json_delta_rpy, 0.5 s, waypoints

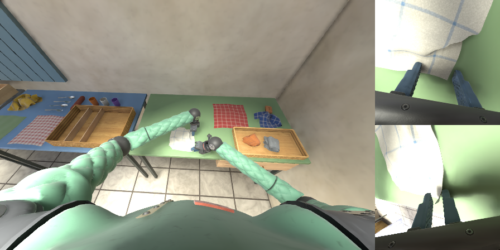R 556 -48 824, 19 60 -78, -3 -79 -61, 18. L 726 -48 813, 0 0 -100, 100 -5 0, 54. Base. Head 0 52. Camera 137 -2 1667, 61 0 -79, 0 -100 0

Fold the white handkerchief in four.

{"right": {"position": {"x": 0.0, "y": -6.5, "z": 7.6}, "rotation": {"roll": 0.0, "pitch": -0.1, "yaw": -0.5}, "grip": 0.27}, "left": {"position": {"x": -0.4, "y": 0.1, "z": 2.4}, "rotation": {"roll": 0.0, "pitch": -0.3, "yaw": 0.1}}, "base": {"forward": -0.6, "left": 0.3, "turn_left": 0.0}, "head": {"pan": 0.1, "tilt": 0.0}}
